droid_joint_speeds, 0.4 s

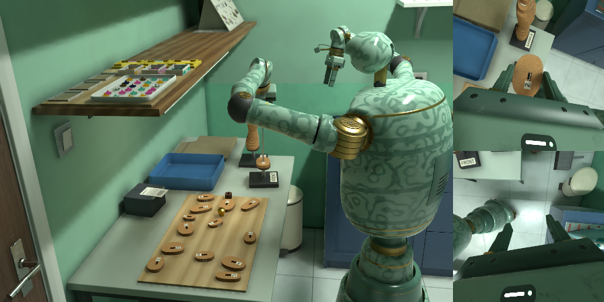R joints 117 70 -85 84 -121 130 -72, 481 -434 322, 11 23 -97, 70 -71 -9, 70. L joints 114 28 -87 98 -107 83 -5, 527 21 309, 30 -40 -87, -80 -60 0, 57. Torso joints 317. Base. Camera -478 1397 843, 61 -70 -38, -77 -64 -5

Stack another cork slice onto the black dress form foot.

[-0.02, 0.00, 0.00, 0.01, 0.01, -0.02, 0.01, 0.37, -0.11, 0.06, -0.07, 0.13, -0.08, -0.19, 0.14, 0.52, 0.006, 0.000, 0.000, 0.000]
